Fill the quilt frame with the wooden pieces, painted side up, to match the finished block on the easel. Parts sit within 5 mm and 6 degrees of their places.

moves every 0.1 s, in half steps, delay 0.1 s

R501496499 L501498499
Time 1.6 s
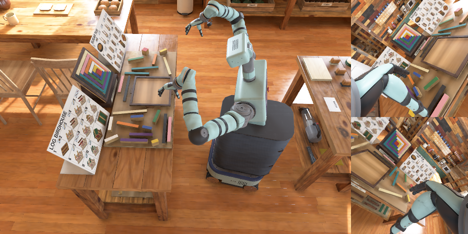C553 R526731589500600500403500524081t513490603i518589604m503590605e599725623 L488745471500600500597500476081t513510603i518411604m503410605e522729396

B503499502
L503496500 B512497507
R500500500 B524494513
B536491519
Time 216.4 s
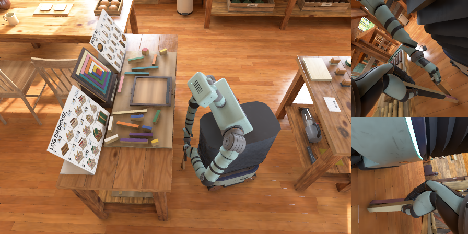C553 R516965500462586466545485412008t512529604i516549605m503550605e532862555 L515927483487599501527505404008t512472604i517452605m503451605e545853397

R500488530
R500488533 L501498499
R500490530e491492519 L501496499
R503492524 L500496500
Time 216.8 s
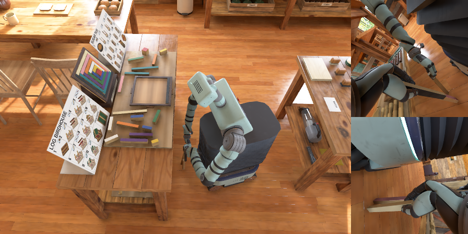C553 R516963506462586466545485412008t512529604i516549605m503550605e532860562 L515927483487599501527505404008t512472604i517452605m503451605e545853397

R503494514 L500494500
L501492501
L501490501
L501488501
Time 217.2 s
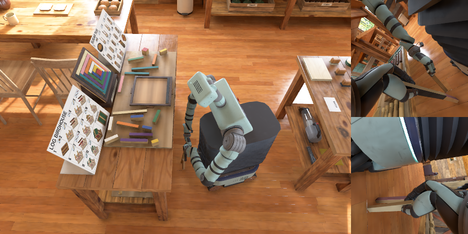C553 R516963509462586466545485412008t512529604i516549605m503550605e531859564 L515926483487599501527505404008t512472604i517452605m503451605e545853396

L501484499
L503480497
L503476497
L503476497
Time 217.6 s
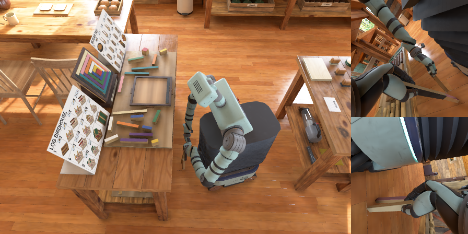C553 R516963508462586466545485412008t512529604i516549605m503550605e531859564 L515922483487599501527505404008t512472604i517452605m503451605e545852395

L503486497
L501494499
hold
hold
B499500499
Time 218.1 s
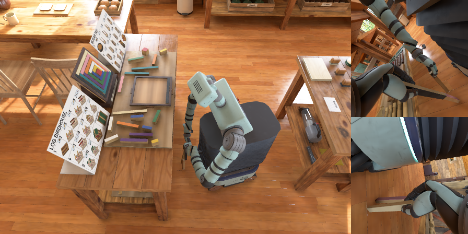C553 R516963508462586466545485412008t512529604i516549605m503550605e531859564 L515920482487599501527505404008t512472604i517452605m503451605e544851394

B492498491
B478496477
B464494463
B453493452
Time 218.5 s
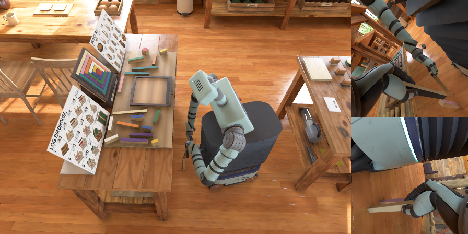C553 R523963515460586468541485410008t512529604i516549605m503550605e538859569 L521921489487599502522505403008t512472604i517452605m503451605e545851397

B447492445
R500496500 B447492444
B451493449
B460494458
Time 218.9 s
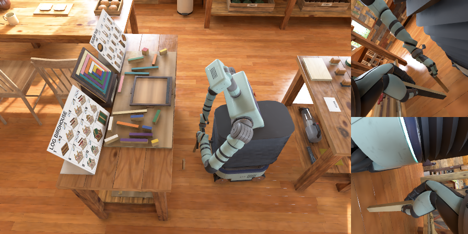C553 R550963537455586475525485404008t512529604i516549605m503550605e572859586 L544920512487599504506505400008t512472604i517452605m503451605e552851416

B473495471
B487497487
hold
hold
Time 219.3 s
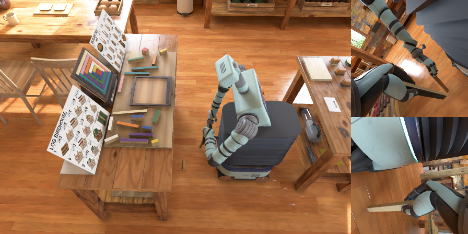C553 R563963545454586478518485403008t512529604i516549605m503550605e593859593 L554920520488599505499505400008t512472604i517452605m503451605e557851426

hold
hold
hold
hold
